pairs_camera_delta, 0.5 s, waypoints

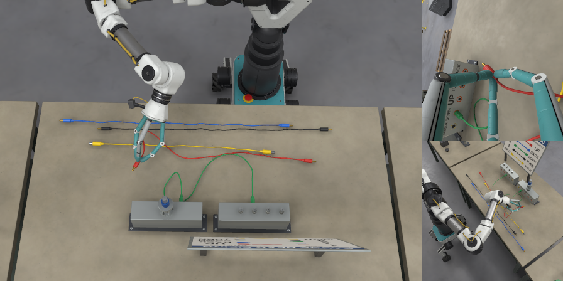R -231 58 1755, -35 89 28, 26 -20 94, 3, tips 0 -7 198, 7 5 199, -7 5 199. Base. Camera 1703, 2 -43 -90

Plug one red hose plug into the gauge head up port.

position x=+91 y=+78 z=-9 rotation rx=+0.4 ry=-10.9 rz=-23.9 grip=+7 thumb thumb_x=+0 thumb_y=+13 thumb_z=-5 index index_x=-18 index_y=-12 index_z=-9 middle middle_x=+18 middle_y=-12 middle_z=-9 | base forward=+0 left=+0 turn_left=+0.0
